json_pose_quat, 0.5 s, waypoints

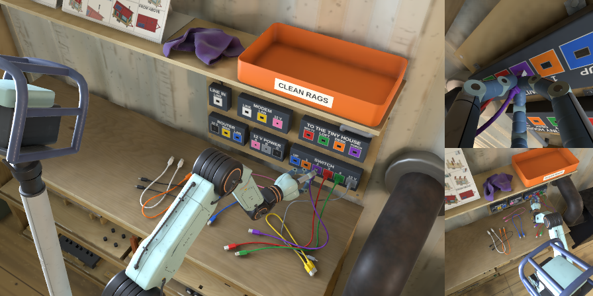R 702 -172 139, 91 -40 -4, 21 38 90, 6, tips 0 -11 146, 5 3 144, -13 8 147. Base. Camera -358 -457 1298, 61 37 -70, 52 -86 0
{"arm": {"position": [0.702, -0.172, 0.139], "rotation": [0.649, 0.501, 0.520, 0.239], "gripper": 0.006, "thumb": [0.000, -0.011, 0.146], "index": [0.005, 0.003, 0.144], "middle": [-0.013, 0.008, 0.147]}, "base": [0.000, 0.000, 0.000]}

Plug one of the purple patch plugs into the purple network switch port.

{"arm": {"position": [0.708, -0.173, 0.139], "gripper": 0.000, "thumb": [0.000, -0.002, 0.141], "index": [0.000, 0.000, 0.141], "middle": [0.001, -0.002, 0.138]}}
